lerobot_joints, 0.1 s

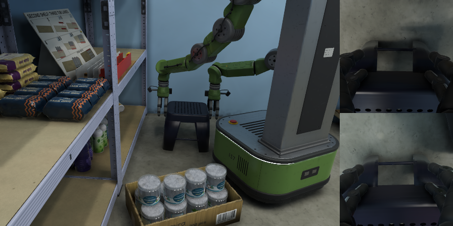R joints -41 11 12 56 152 94 40, 395 81 196, -1 0 -100, -89 46 0, 100, tips 18 -58 146, 18 58 147, -18 58 147, -18 -58 147. L joints 17 22 13 37 155 85 -69, 530 338 200, 1 0 -100, 89 -46 0, 101, tips 18 58 147, 18 -58 147, -18 -58 147, -18 59 147. Torso joints 266. Base. Camera -847 948 817, 83 -40 -39, -42 -91 3
{"right_j1.pos": -41.5, "right_j2.pos": 10.7, "right_j3.pos": 11.9, "right_j4.pos": 55.8, "right_j5.pos": 152.0, "right_j6.pos": 93.8, "right_j7.pos": 40.5, "right_grip.pos": 79, "right_thumb_x.pos": 18.4, "right_thumb_y.pos": -58.2, "right_thumb_z.pos": 146.4, "right_index_x.pos": 18.4, "right_index_y.pos": 57.6, "right_index_z.pos": 146.6, "right_middle_x.pos": -18.4, "right_middle_y.pos": 57.8, "right_middle_z.pos": 146.6, "right_ring_x.pos": -18.4, "right_ring_y.pos": -58.1, "right_ring_z.pos": 146.5, "left_j1.pos": 17.3, "left_j2.pos": 22.0, "left_j3.pos": 13.1, "left_j4.pos": 37.4, "left_j5.pos": 155.1, "left_j6.pos": 85.4, "left_j7.pos": -69.3, "left_grip.pos": 80, "left_thumb_x.pos": 18.4, "left_thumb_y.pos": 58.5, "left_thumb_z.pos": 146.8, "left_index_x.pos": 18.4, "left_index_y.pos": -58.3, "left_index_z.pos": 146.8, "left_middle_x.pos": -18.4, "left_middle_y.pos": -58.3, "left_middle_z.pos": 146.9, "left_ring_x.pos": -18.4, "left_ring_y.pos": 58.6, "left_ring_z.pos": 146.8, "t1.pos": 265.8, "forward.pos": 0.0, "left.pos": 0.0, "turn_left.pos": 0.0}

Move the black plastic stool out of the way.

{"right_j1.pos": -41.6, "right_j2.pos": 9.6, "right_j3.pos": 13.8, "right_j4.pos": 57.8, "right_j5.pos": 150.7, "right_j6.pos": 96.8, "right_j7.pos": 39.3, "right_grip.pos": 80, "right_thumb_x.pos": 18.4, "right_thumb_y.pos": -57.9, "right_thumb_z.pos": 146.4, "right_index_x.pos": 18.4, "right_index_y.pos": 58.5, "right_index_z.pos": 146.6, "right_middle_x.pos": -18.4, "right_middle_y.pos": 58.6, "right_middle_z.pos": 146.6, "right_ring_x.pos": -18.4, "right_ring_y.pos": -58.4, "right_ring_z.pos": 146.7, "left_j1.pos": 17.0, "left_j2.pos": 18.8, "left_j3.pos": 16.4, "left_j4.pos": 40.2, "left_j5.pos": 153.8, "left_j6.pos": 89.7, "left_j7.pos": -70.9, "left_grip.pos": 80, "left_thumb_x.pos": 18.4, "left_thumb_y.pos": 58.7, "left_thumb_z.pos": 146.4, "left_index_x.pos": 18.4, "left_index_y.pos": -58.0, "left_index_z.pos": 146.2, "left_middle_x.pos": -18.4, "left_middle_y.pos": -58.0, "left_middle_z.pos": 146.2, "left_ring_x.pos": -18.4, "left_ring_y.pos": 58.1, "left_ring_z.pos": 146.2, "t1.pos": 265.9, "forward.pos": -0.1, "left.pos": -0.1, "turn_left.pos": 0.0}
